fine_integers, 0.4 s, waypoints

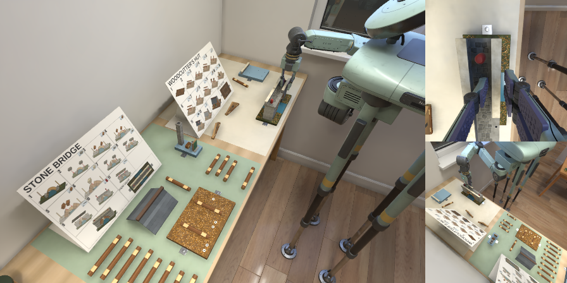R 527 -125 120, 0 0 -100, -96 -28 0, 25. Base. Camera 8 957 887, 48 -50 -72, -72 -69 0
52742,-12468,11982,25138,-18791,-2,2509,0,0,0

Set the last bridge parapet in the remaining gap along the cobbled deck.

53302,-12616,13500,25136,-18768,2,2578,0,6,0
